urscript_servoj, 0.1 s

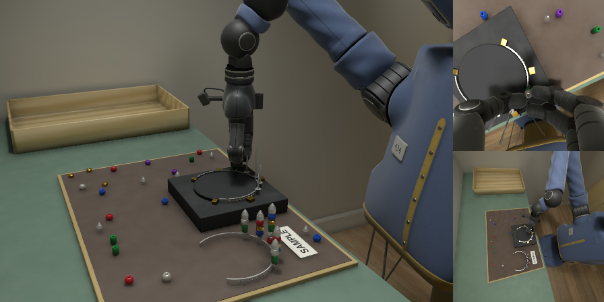R joints 140 30 -112 130 -65 35 -61, 531 -74 854, 0 1 -100, -33 -94 0, 1, tips 0 -14 159, 15 13 160, -15 7 159. Torso joints 336. Base. Camera 767 856 1262, -20 -91 -37, -98 22 0
servoj([2.4384, 0.5240, -1.9494, 2.2687, -1.1431, 0.6175, -1.0662])
rq_move(253)
set_thumb([0.000, -0.014, 0.159])
set_index([0.015, 0.013, 0.160])
set_middle([-0.015, 0.007, 0.159])
set_torso([0.336])
set_base([0.000, 0.000, 0.0000])

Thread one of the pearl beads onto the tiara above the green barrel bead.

servoj([2.4365, 0.5233, -1.9497, 2.2690, -1.1425, 0.6153, -1.0657])
rq_move(255)
set_thumb([0.000, -0.013, 0.158])
set_index([0.015, 0.012, 0.159])
set_base([0.000, 0.000, -0.0002])
